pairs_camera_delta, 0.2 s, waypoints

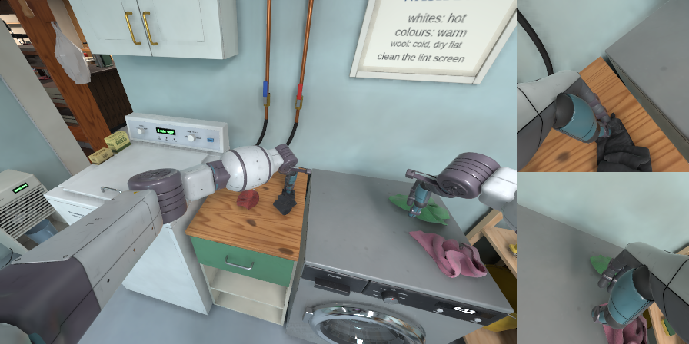R 529 121 687, -1 80 60, 55 -50 67, 36, tips 21 30 153, 30 86 154, 6 86 154. L 148 80 964, -3 84 54, -33 50 -80, 0, tips 21 -48 154, 29 -67 155, 4 -62 155. Base. Head 9 37. Camera 1520, 0 -80 -61

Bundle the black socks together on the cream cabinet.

R: position x=+0 y=+0 z=+0 grip=+1 thumb thumb_x=+0 thumb_y=+0 thumb_z=+0 index index_x=+0 index_y=+1 index_z=+0 middle middle_x=+0 middle_y=+1 middle_z=+0 | L: position x=-2 y=-3 z=-6 rotation rx=+1.0 ry=+0.7 rz=-0.1 thumb thumb_x=+3 thumb_y=-32 thumb_z=-13 index index_x=+0 index_y=+20 index_z=-8 middle middle_x=+2 middle_y=+10 middle_z=-5 | base forward=+0 left=+0 turn_left=+0.0
